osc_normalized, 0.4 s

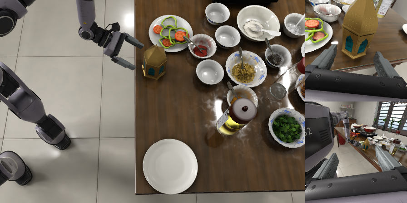R 373 -116 1137, -26 96 -7, 93 27 24, 94. L 277 580 828, 81 40 -42, 45 -89 0, 94. Camera 689 156 1825, -21 31 -93, 72 69 6

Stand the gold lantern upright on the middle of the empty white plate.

[0.000, 0.000, 0.000, 0.000, 0.000, 0.000, -1.00, 0.233, 0.129, -0.031, -0.001, -0.003, -0.038, -1.00]
